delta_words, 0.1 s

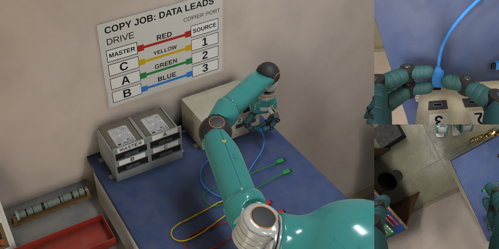R 517 966 1210, 0 100 0, -100 0 -4, 126, tips 0 -75 146, 12 74 147, -12 74 147. L 197 1249 1506, -6 100 4, -93 -4 -36, 8, tips 0 14 129, 12 -11 130, -12 -11 130. Base. Camera 1290, -2 63 78, 100 4 0

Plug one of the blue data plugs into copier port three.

R right 0 L left 7 up 1 away 13 tipaway 0 close 8t500488492i500510494m500510494 B500500500
